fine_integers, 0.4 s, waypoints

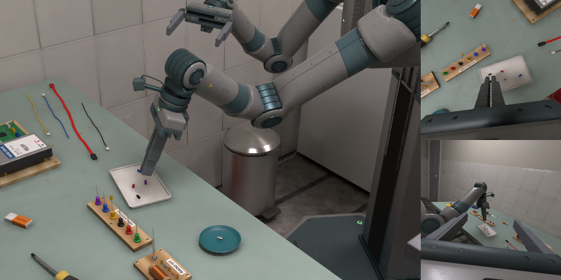R 555 -44 263, 38 92 -7, 92 -37 11, 128. L 692 325 80, 36 7 -93, 16 -99 -1, 5. Camera 669 1454 828, -9 -85 -51, -99 10 1
55517,-4410,26296,-15143,-11448,-15246,12800,69248,32461,8042,-30393,-2361,-5757,515

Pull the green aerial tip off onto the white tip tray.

55540,-4350,26301,-15149,-11466,-15254,12800,69112,31461,4845,-30610,-1873,-5740,6
